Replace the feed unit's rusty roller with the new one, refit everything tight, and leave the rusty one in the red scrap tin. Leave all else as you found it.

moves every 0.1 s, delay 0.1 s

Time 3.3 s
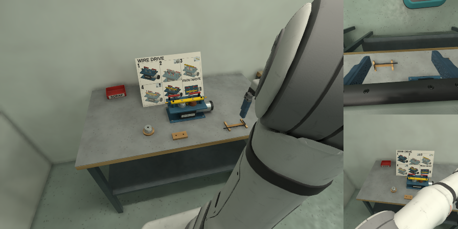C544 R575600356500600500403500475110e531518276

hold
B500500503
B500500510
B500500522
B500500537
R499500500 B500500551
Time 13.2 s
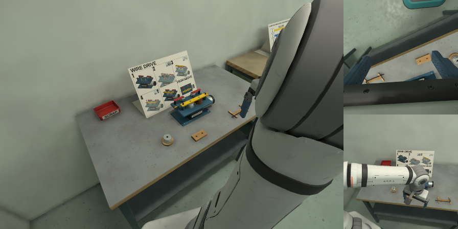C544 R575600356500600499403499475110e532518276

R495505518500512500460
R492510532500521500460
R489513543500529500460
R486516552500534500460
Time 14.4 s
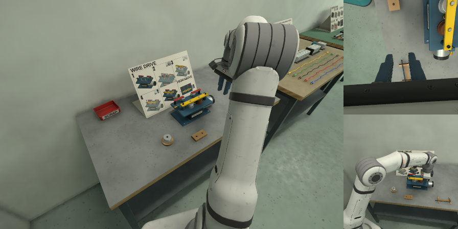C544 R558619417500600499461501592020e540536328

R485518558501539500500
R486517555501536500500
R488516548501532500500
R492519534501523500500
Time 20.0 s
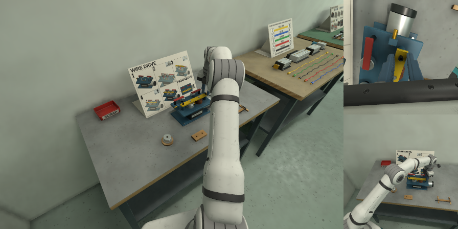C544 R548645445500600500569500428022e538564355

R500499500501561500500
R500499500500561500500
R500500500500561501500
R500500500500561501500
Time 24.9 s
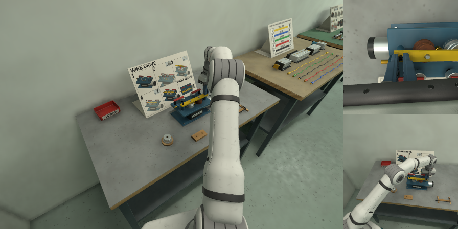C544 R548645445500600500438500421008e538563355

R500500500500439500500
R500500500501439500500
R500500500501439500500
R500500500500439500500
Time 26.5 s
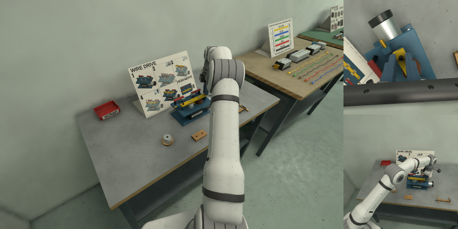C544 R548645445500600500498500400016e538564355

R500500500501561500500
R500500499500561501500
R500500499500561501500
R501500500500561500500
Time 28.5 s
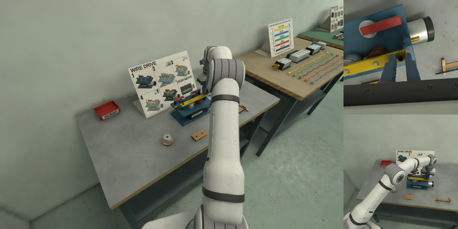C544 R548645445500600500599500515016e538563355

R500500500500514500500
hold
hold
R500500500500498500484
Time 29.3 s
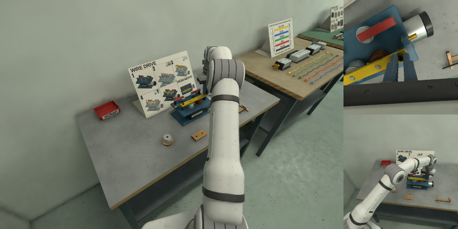C544 R548645445500600500590500544009e538563355

R500499500500439500500
R500499500500439500500
R501499500500439500500
R501499500500439500500
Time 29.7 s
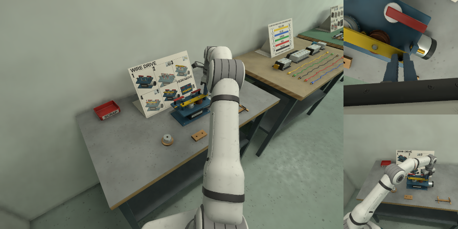C544 R548645445500600500522500598009e538563355

R501499500500439500500
R501499500500439500500
R501499500500439500500
R501499500500439500500
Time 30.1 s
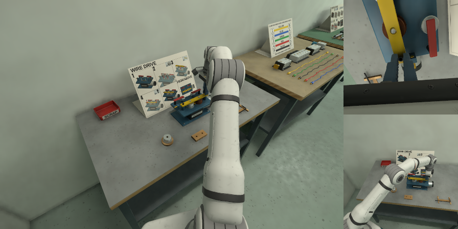C544 R548645445500600500437500578009e538563355

R501499500501439500500
R500499501501439500500
R500500501500439499500
R500499501500439499500
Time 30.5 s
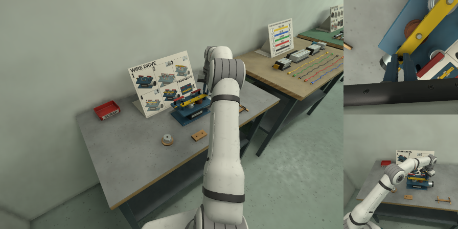C544 R548645445500600500400500499009e538563355

R500500501500439500500
R500500501500439500500
R500500501501439500500
R500500501501439500500
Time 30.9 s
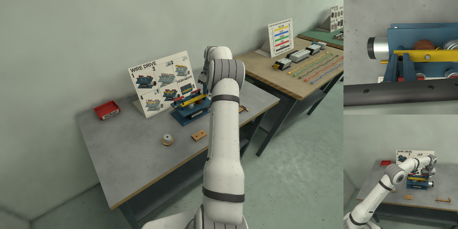C544 R548645445500600500439499421009e538563355

R500500500500439500500
R500500500500439499500
R500500500501439500500
R500500500500439500500
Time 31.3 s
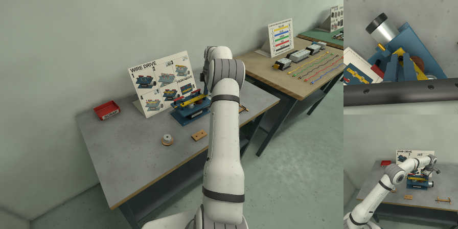C544 R548645445500600500524500403009e538563355

R500500500500439500500
R500500500500439500500
R500500500500443500500
R500500500500465500500
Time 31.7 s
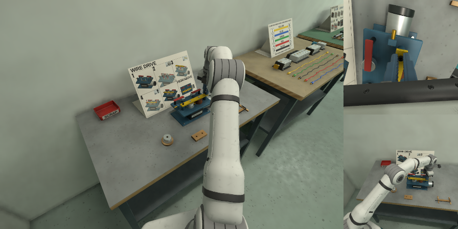C544 R548645445500600500590500456009e538563355

R500500500500492500515
R500500500500523500507
R500500500500547500500
R500500500500558500500
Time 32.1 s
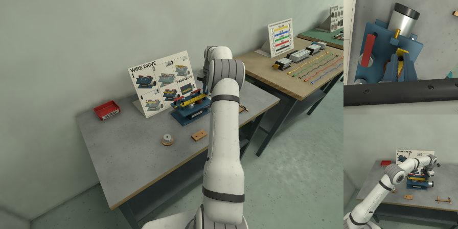C544 R548645445500600500577500436017e538563355

R500500500500560500500
R500499499500561500500
R500499499500561500500
R500500500500561500500
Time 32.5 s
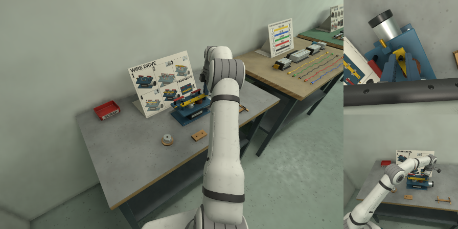C544 R548645445500600500498500400016e538563355

R500500500500561500500
R500500500500561500500
R500499500500561500500
R500500500500561500500
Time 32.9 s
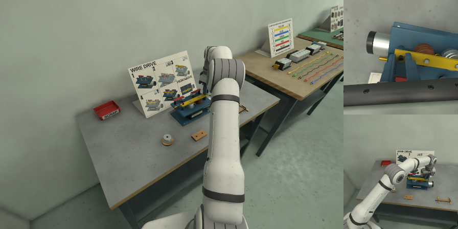C544 R548645445500600500414500448016e538563355

R500500500500561500500
R500500499500561501500
R500499499500561501500
R500499500500561500500
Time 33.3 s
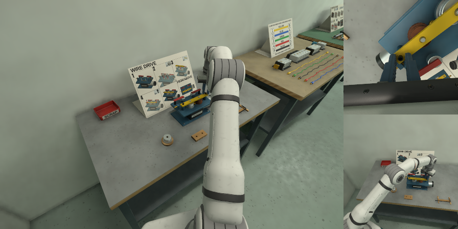C544 R548645445500600500406500535016e538563355

R500500500500561500500
R500500500500561500500
R501500500500561500500
R500500500500561500500
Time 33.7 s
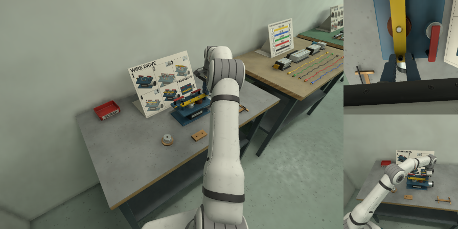C544 R548645445500600500459500591016e538563355

R500500500501561500500
R500499500501561500500
R500499499500561501500
R500500500500561501500
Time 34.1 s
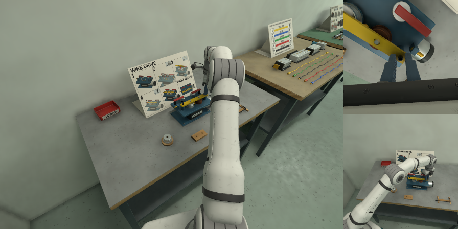C544 R548645445500600500546500589016e538563355

R500500500500561500500
R500500500500561500500
R500500500500557500500
R500500500500536500500
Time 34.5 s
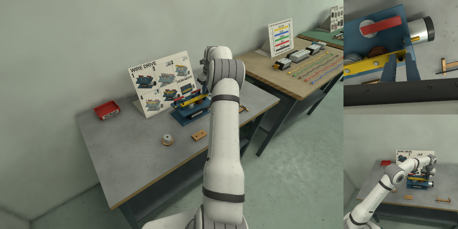C544 R548645445500600500598500522016e538563355

R500499499500514500500
hold
hold
R500500500500498500484
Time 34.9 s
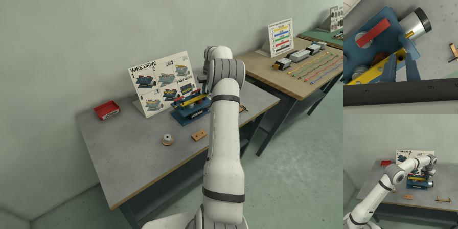C544 R548645445500600500600500509016e538563355

R500500500500494500500
R500500500500474500500
R500500500500453500500
R500500500500443500500
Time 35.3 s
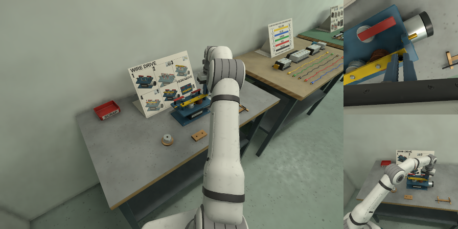C544 R548645445500600500590500544008e538563355

R500500500500440500500
R500500500500439500500
R500500500500439500500
R500500500500439500500
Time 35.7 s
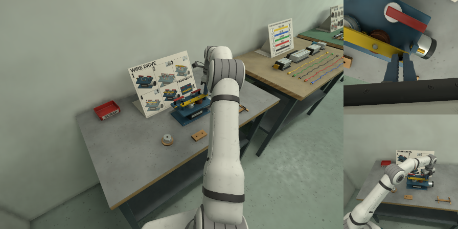C544 R548645445500600500522501598008e538563355

R500500500501439500500
R500500500501439500500
R500500500500439500500
R500500500500439499500
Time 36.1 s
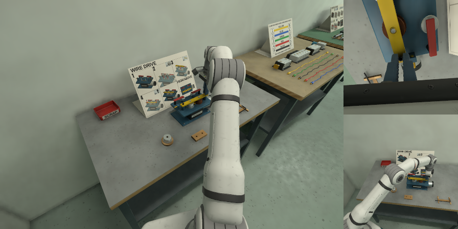C544 R548645445500600500437500578008e538563355

R500500500500439499500
R500500500500439500500
R500500500500439500500
R500500500500439499500
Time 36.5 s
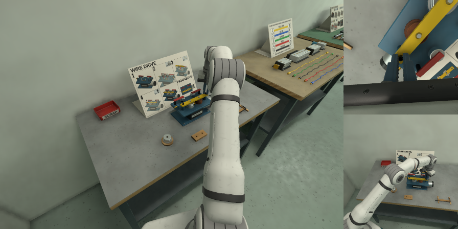C544 R548645445500600500400500499008e538563354

R500500500500439499500
R500500500500439500500
R500500500500439500500
R500500500500439499500
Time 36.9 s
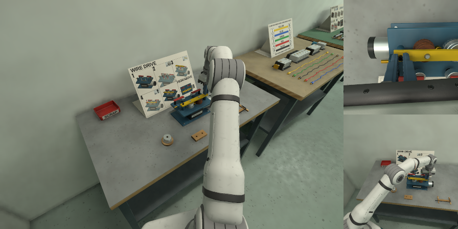C544 R548645445500600500448500415008e538563355

R500500500500439499500
R500500500500439500500
R500500500500439500500
R500500500500439500500
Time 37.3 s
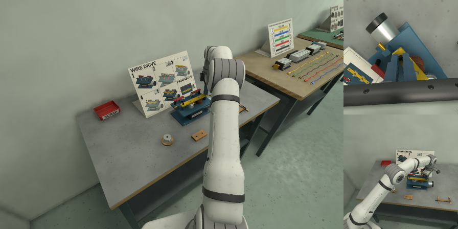C544 R548645445500600500523500403008e538563355

R500500500500439500500
R500500500500439500500
R500500500500443500500
R500500500500464500500
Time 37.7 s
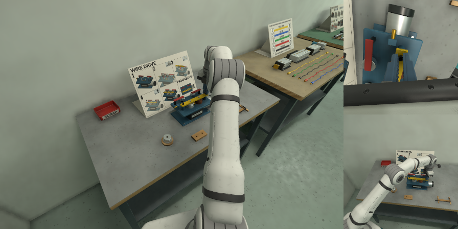C544 R548645445500600500590500456008e538563355

R500500500500491500515
R500500500500523500508
R500500500500547500500
R500500500500559500500
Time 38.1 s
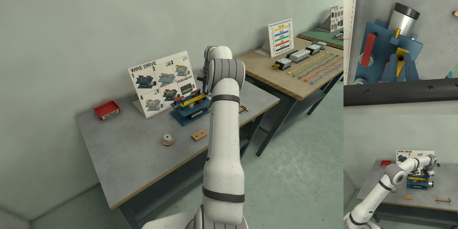C544 R548645445500600500577500436016e538563355

R500500500500561500500
R500499500500561500500
R500499500500561500500
R500499500500561500500
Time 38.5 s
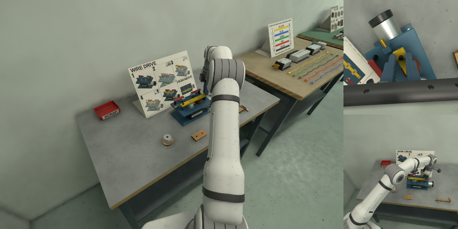C544 R548645445500600500498500400016e538563355

R500500499500561500500
R500500499500561500500
R500500500500561500500
R500500500500561500500
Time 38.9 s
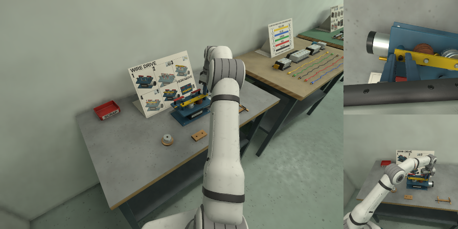C544 R548645445500600500421500439016e538563355

R500500500500561500500
R500500500500561501500
R500500500500561501500
R501500500500561500500
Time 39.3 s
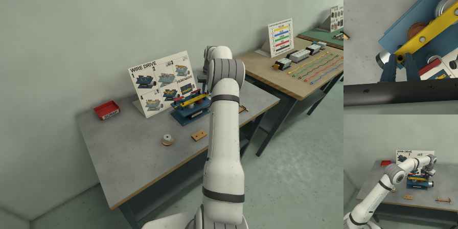C544 R548645445500600500403500525016e538563355

R500499499500561500500
R500499499500561500500
R500499500500561500500
R500500500500561500500
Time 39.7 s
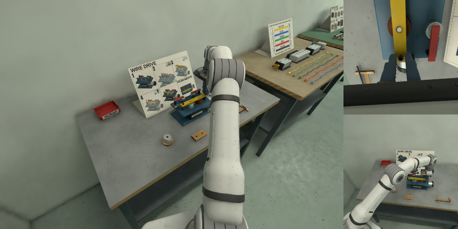C544 R548645445500600500459500591016e538563355

R500500500501561500500
R500500500501561500500
R500500500500561501500
R500500500500561501500
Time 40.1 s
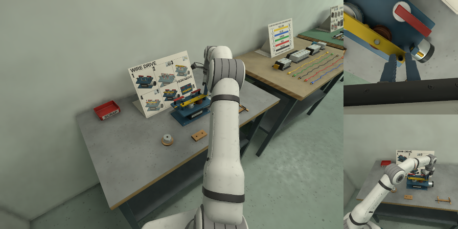C544 R548645445500600500546500589016e538563355

R500500500500561500500
R500499499500561500500
R500500500500557500500
R501500500500536500500
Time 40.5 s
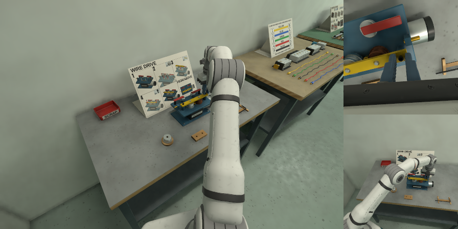C544 R548645445500600500599500514016e538563355

R500500500500513500500
hold
hold
R500499500500499500484
R500499500500494500500
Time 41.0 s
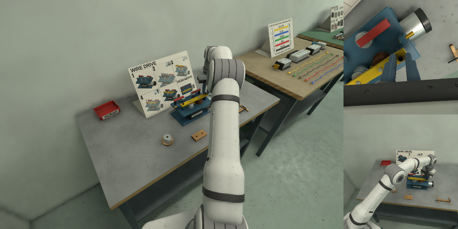C544 R548645445500600500599500510016e538563355

R500500499500475500500
R500500499500454500500
R500500499500442500500
R500500499500439500500
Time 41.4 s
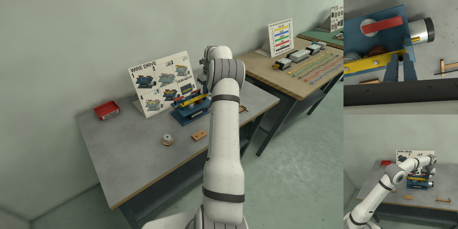C544 R548645445500600500578500563008e538563354

R500500500500439500500
R501500500500439499500
R501500500500439499500
R501500500500439500500
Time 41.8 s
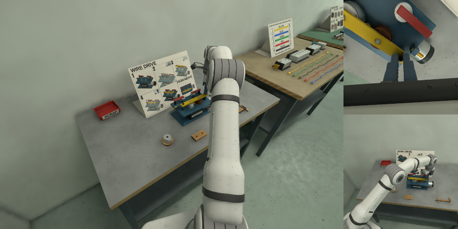C544 R548645445500600500499500600008e538563355

R501500500500439500500
R501500500500439500500
R501500500501439500500
R501500501501439500500
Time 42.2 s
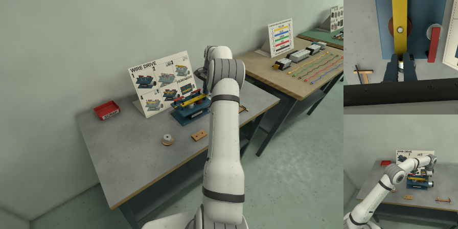C544 R548644445500600500421500562008e538563354

R501500501500439499500
R500500501500439499500
R500500501500439500500
R500500501501439500500
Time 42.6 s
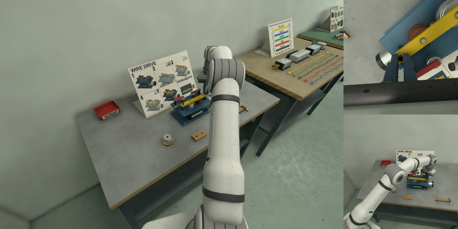C544 R548644445500600499403500477008e538563355

R500500501501439500500
R500500501500439500500
R500500501500439499500
R500500501500439500500
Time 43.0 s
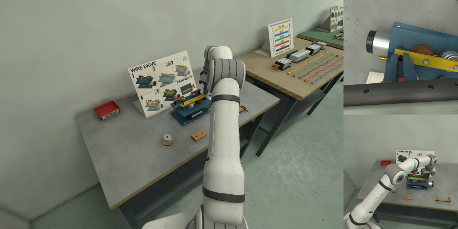C544 R548644445500600500468500405008e538563355

R499500500500439500500
R499500500501439500500
R499500500500439500500
R499500500500439500500
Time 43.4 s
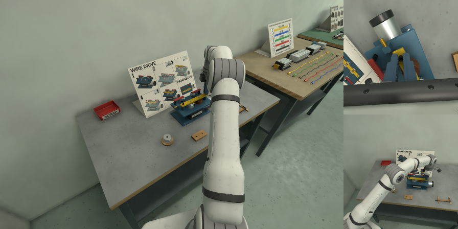C544 R548644445500600500545500411008e538563355

R499500500500439500500
R499500500500443500500
R500500500500465500500
R500500500500491500515
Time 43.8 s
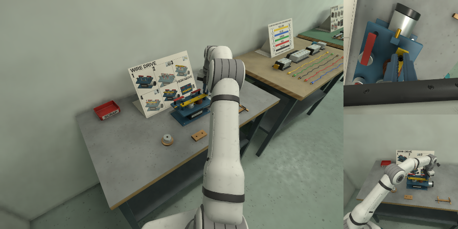C544 R548644445500600500594500465008e538563355

R500500499500521500507
R500500499500544500500
R500500500500554500500
R500500500500556500500
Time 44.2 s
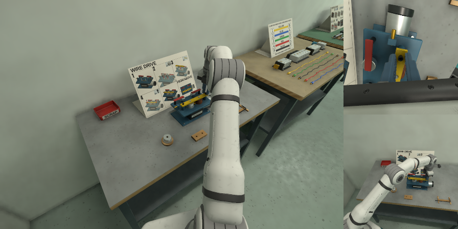C544 R548644445500600500564500423015e538563355

R500500500500556500500
R500499500500556500500
R500499500500556500500
R500500500500557500500
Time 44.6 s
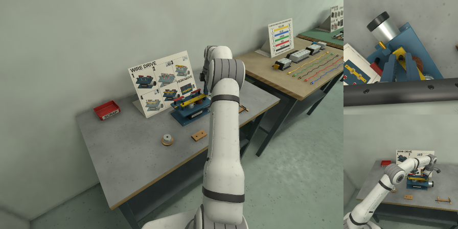C544 R548644445500600500487500401015e538563355

R500500500500557500500
R500500500500556500500
R500500499501556500500
R500499499501556500500
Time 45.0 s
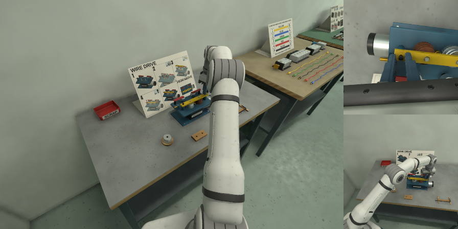C544 R548645445500600500418500443015e538563354

R500499500500556501500
R500500500500557501500
R500501500500557500500
R500499499500556500500
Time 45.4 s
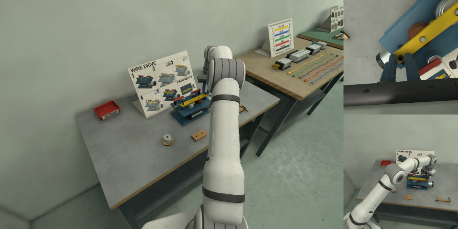C544 R548645445500600500403500523015e538563354

R500499500500556501500
R501500500500556501500
R500500500500556500500
R500500500500557500500
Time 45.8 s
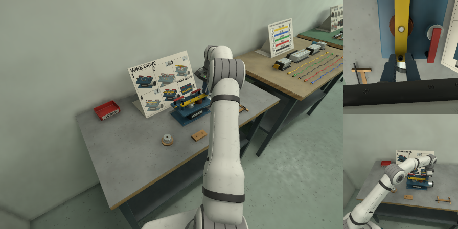C544 R548644445500600500460500592015e538563354

R500500500500557500500
R500500500500556500500
R500499500500556500500
R500499500501552500500
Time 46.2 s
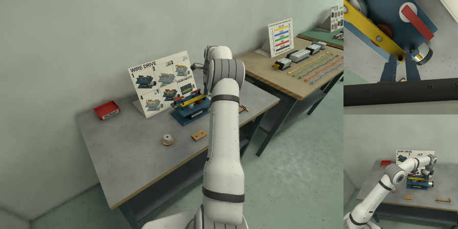C544 R548644445500600500531500595015e538563355

R500500499501533500500
R500500499500513500500
hold
hold
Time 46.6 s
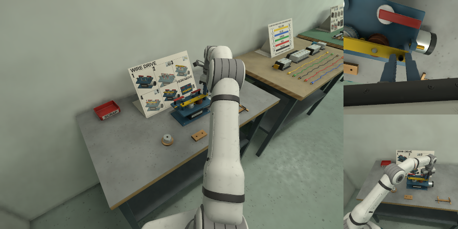C544 R548645445500600500558500581015e538563354

R500499500500498500485
R500499500500494500500
R500500500500475500500
R500500500500454500500
